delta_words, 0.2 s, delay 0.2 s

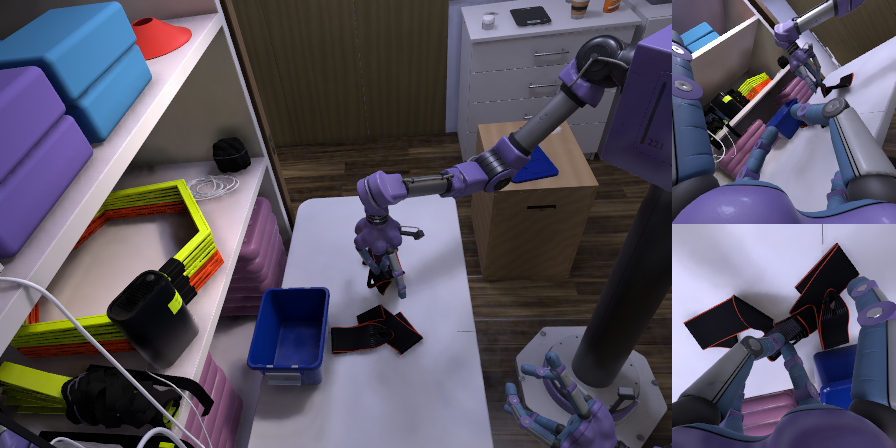R -24 989 825, -6 100 -8, -88 -9 -47, 0, tips 0 -12 182, 116 0 177, 0 7 182, -116 0 177. L 242 906 423, -67 -15 72, 73 0 68, 34, tips 0 27 179, 145 0 159, 0 -26 179, -145 0 159. Camera 1140, -10 69 71, 99 15 0

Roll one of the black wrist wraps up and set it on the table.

R left 1 up 109 near 1 tipnear 8 ccw 6 tipleft 8t500528482i500500500m500464475r500500500 L right 0 open 1t500500500i502500498m500500500r498500498
